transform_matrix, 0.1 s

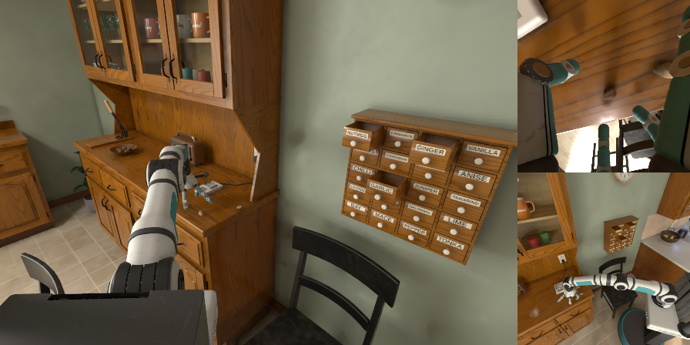R 828 105 38, 10 2 -99, -84 54 -8, 94, tips 0 -61 147, 113 -37 129, 30 42 147, -31 43 147, -109 -36 133. Camera -329 -195 709, 91 -3 -42, -3 -100 0
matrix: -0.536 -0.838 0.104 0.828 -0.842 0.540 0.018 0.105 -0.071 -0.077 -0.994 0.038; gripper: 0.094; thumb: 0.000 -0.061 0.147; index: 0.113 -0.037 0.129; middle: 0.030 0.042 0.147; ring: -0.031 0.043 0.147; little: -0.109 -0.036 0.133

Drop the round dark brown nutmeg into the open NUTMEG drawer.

matrix: -0.469 -0.879 0.084 0.825 -0.882 0.472 0.016 0.103 -0.054 -0.066 -0.996 0.029; gripper: 0.076; thumb: 0.000 -0.053 0.147; index: 0.112 -0.037 0.129; middle: 0.023 0.032 0.142; ring: -0.024 0.033 0.143; little: -0.113 -0.037 0.129
